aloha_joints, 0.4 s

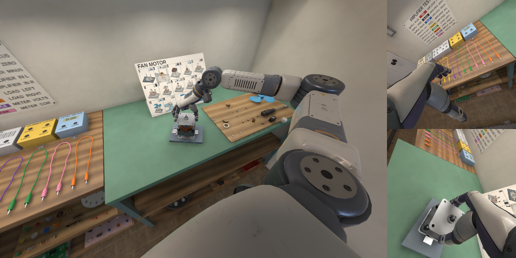R joints 88 75 -88 110 101 -54 -19, 505 -290 118, -1 0 -100, 64 77 0, 82, tips 16 0 125, 24 98 127, 6 95 125, -10 43 56, -22 41 51. L joints 94 96 -56 127 94 -89 31, 381 400 304, 0 0 -100, -100 0 0, 96, tips 15 12 123, 21 -106 124, 4 -106 125, -13 -107 122, -28 -104 102. Torso joints 620. Base. Camera 115 -47 532, 55 -40 -73, -59 -81 0
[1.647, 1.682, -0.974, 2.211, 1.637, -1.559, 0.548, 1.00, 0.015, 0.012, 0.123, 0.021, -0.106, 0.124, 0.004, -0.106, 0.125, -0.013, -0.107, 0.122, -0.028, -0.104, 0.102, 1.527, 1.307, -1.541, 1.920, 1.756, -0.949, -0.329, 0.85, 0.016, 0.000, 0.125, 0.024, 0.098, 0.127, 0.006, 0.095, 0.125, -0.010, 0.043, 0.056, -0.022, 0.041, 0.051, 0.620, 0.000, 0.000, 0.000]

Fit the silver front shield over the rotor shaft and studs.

[1.647, 1.681, -0.974, 2.211, 1.636, -1.559, 0.549, 1.00, 0.015, 0.012, 0.123, 0.021, -0.106, 0.124, 0.004, -0.106, 0.125, -0.013, -0.107, 0.122, -0.028, -0.104, 0.102, 1.493, 1.304, -1.553, 1.917, 1.738, -0.909, -0.339, 0.70, 0.016, 0.014, 0.125, 0.024, 0.095, 0.128, 0.006, 0.085, 0.125, -0.010, 0.043, 0.056, -0.021, 0.041, 0.051, 0.620, 0.000, 0.000, 0.000]
